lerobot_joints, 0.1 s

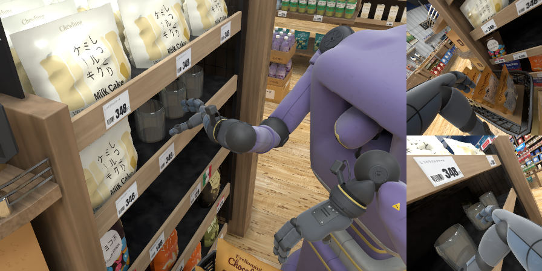R joints 51 -4 -36 89 -69 -115 138, 605 -216 336, 83 -49 -28, -50 -86 3, 83, tips 17 -25 96, 26 104 99, 7 104 99. L joints 47 33 -33 136 29 -113 51, 467 190 255, 0 0 -100, -100 0 0, 83, tips 17 11 104, 26 -92 107, 7 -92 107. Torso joints 241. Camera 799 542 808, -27 -78 -56, -95 32 1
{"right_j1.pos": 50.7, "right_j2.pos": -4.5, "right_j3.pos": -35.7, "right_j4.pos": 89.3, "right_j5.pos": -69.5, "right_j6.pos": -115.2, "right_j7.pos": 137.7, "right_grip.pos": 100, "right_thumb_x.pos": 16.6, "right_thumb_y.pos": -24.9, "right_thumb_z.pos": 95.9, "right_index_x.pos": 26.3, "right_index_y.pos": 104.1, "right_index_z.pos": 99.0, "right_middle_x.pos": 7.2, "right_middle_y.pos": 104.1, "right_middle_z.pos": 99.0, "left_j1.pos": 46.7, "left_j2.pos": 32.8, "left_j3.pos": -33.5, "left_j4.pos": 136.2, "left_j5.pos": 28.6, "left_j6.pos": -112.9, "left_j7.pos": 50.7, "left_grip.pos": 100, "left_thumb_x.pos": 16.8, "left_thumb_y.pos": 10.8, "left_thumb_z.pos": 104.2, "left_index_x.pos": 26.3, "left_index_y.pos": -91.8, "left_index_z.pos": 106.6, "left_middle_x.pos": 7.2, "left_middle_y.pos": -91.8, "left_middle_z.pos": 106.6, "t1.pos": 240.9}

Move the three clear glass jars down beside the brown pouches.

{"right_j1.pos": 54.4, "right_j2.pos": -1.3, "right_j3.pos": -33.0, "right_j4.pos": 83.4, "right_j5.pos": -63.1, "right_j6.pos": -111.5, "right_j7.pos": 141.3, "right_grip.pos": 100, "right_thumb_x.pos": 16.6, "right_thumb_y.pos": -18.4, "right_thumb_z.pos": 100.0, "right_index_x.pos": 26.3, "right_index_y.pos": 92.4, "right_index_z.pos": 105.9, "right_middle_x.pos": 7.2, "right_middle_y.pos": 92.4, "right_middle_z.pos": 105.9, "left_j1.pos": 46.6, "left_j2.pos": 32.9, "left_j3.pos": -33.4, "left_j4.pos": 136.5, "left_j5.pos": 28.4, "left_j6.pos": -112.7, "left_j7.pos": 50.8, "left_grip.pos": 100, "left_thumb_x.pos": 16.7, "left_thumb_y.pos": 10.8, "left_thumb_z.pos": 104.2, "left_index_x.pos": 26.3, "left_index_y.pos": -91.7, "left_index_z.pos": 106.6, "left_middle_x.pos": 7.2, "left_middle_y.pos": -91.7, "left_middle_z.pos": 106.6, "t1.pos": 240.6}
